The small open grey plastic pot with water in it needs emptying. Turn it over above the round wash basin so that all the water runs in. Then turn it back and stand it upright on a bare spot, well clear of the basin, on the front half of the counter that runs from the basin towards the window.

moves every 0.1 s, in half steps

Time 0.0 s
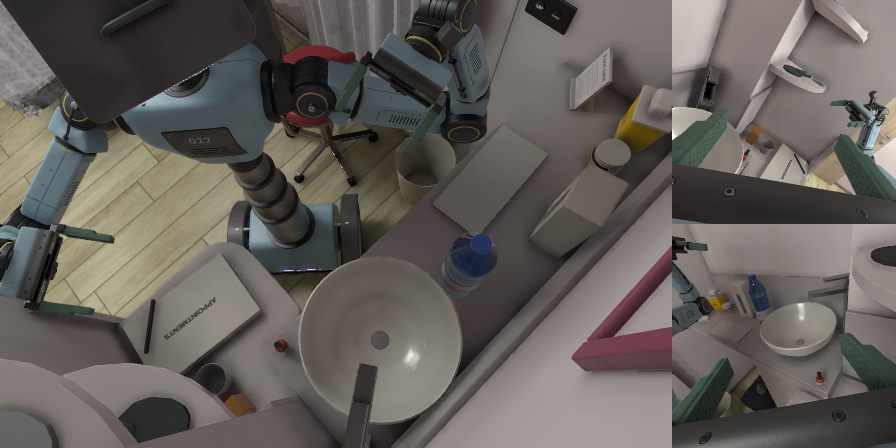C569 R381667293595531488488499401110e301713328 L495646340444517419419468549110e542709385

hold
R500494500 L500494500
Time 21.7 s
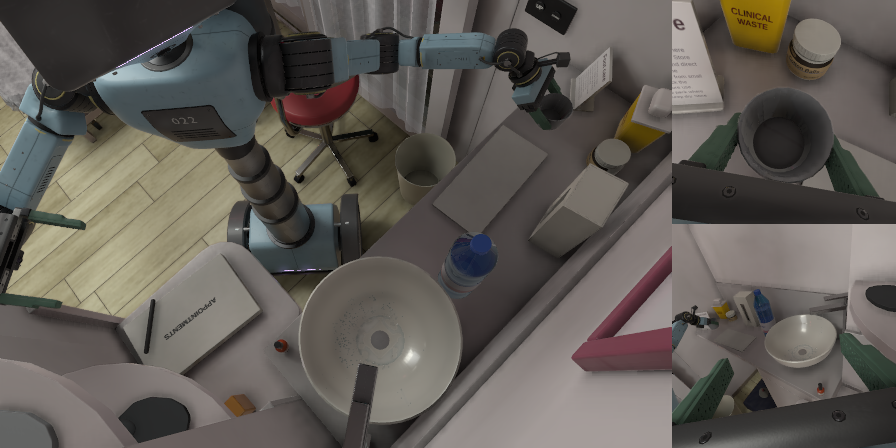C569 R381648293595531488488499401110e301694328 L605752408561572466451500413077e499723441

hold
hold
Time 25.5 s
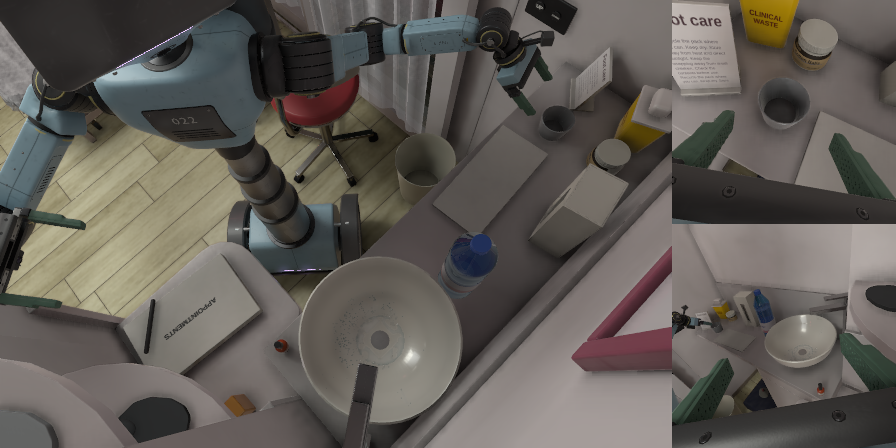C569 R381648293595531488488499401110e301694328 L595744416561572466451500413098e491721447

hold
hold
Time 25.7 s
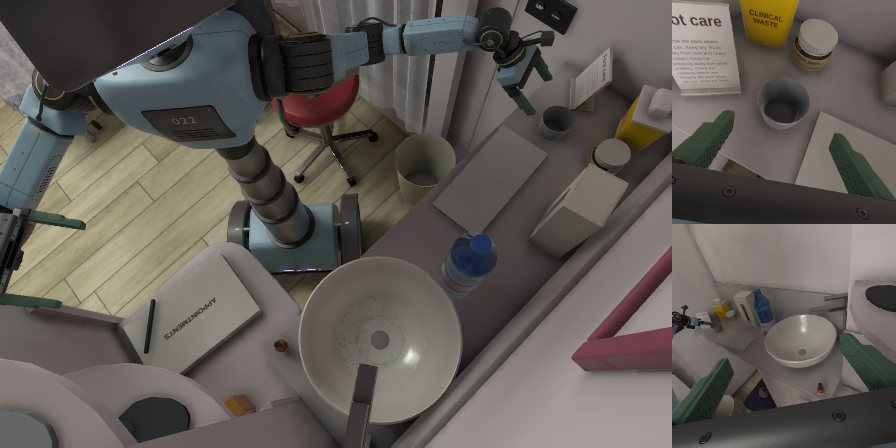C569 R381648293595531488488499401110e301694328 L595744416561572466451500413098e491721447

hold
hold
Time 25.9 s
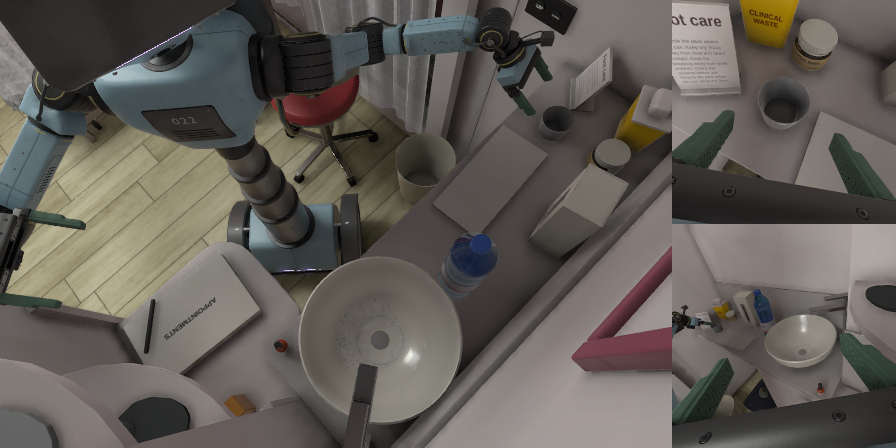C569 R381648293595531488488499401110e301694328 L595744416561572466451500413098e491721447

hold
hold
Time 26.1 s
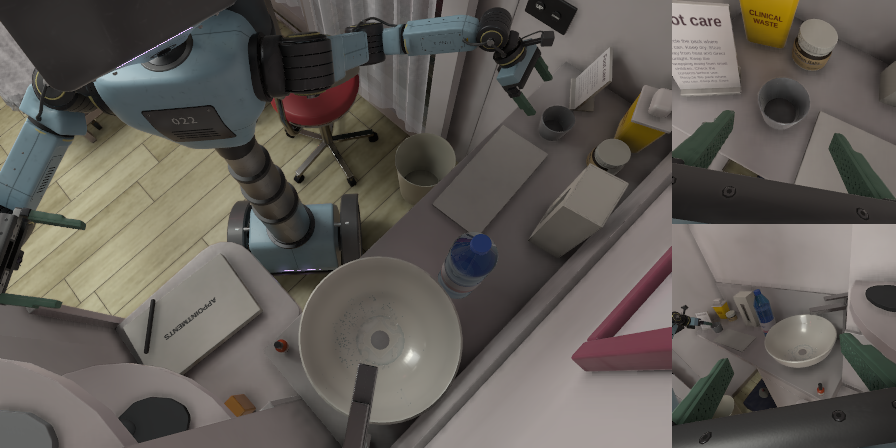C569 R381648293595531488488499401110e301694328 L595744416561572466451500413098e491721447

hold
hold
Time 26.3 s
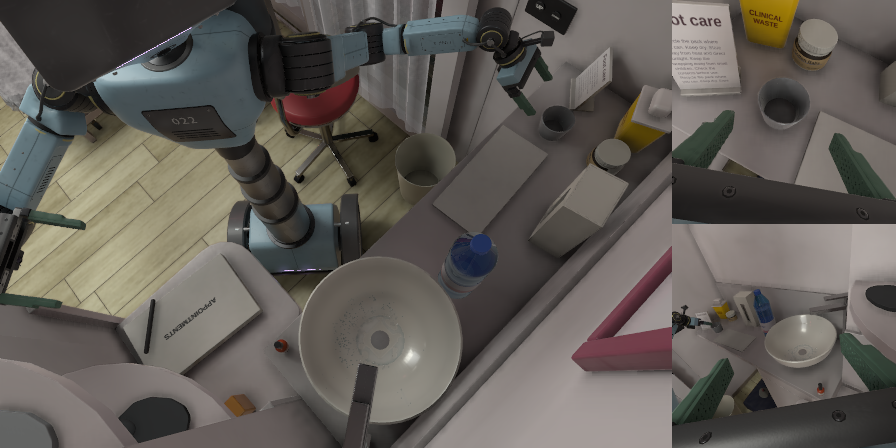C569 R381648293595531488488499401110e301694328 L595744416561572466451500413098e491721447

hold
hold
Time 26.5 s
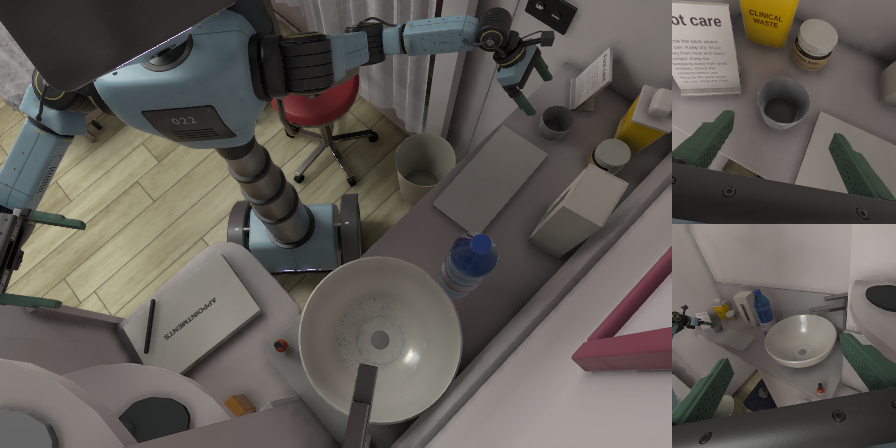C569 R381648293595531488488499401110e301694328 L595744416561572466451500413098e491721447

done
